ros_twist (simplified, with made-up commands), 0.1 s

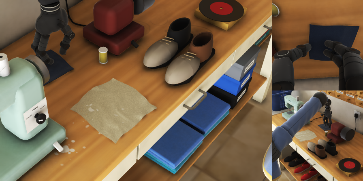R 913 215 47, 2 0 -100, 16 99 0, 37, tips 0 -31 176, 15 29 178, -15 29 178. Camera -1 990 1028, 42 -58 -70, -78 -62 3

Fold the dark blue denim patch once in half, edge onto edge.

twist: {linear: {x: -0.009, y: 0.008, z: -0.033}, angular: {x: 0.04, y: 0.11, z: 0.00}}
gripper: {position: 0.038}
thumb: {thumb_x: 0.000, thumb_y: 0.000, thumb_z: 0.000}
index: {index_x: 0.000, index_y: 0.000, index_z: 0.000}
middle: {middle_x: 0.000, middle_y: 0.000, middle_z: 0.000}
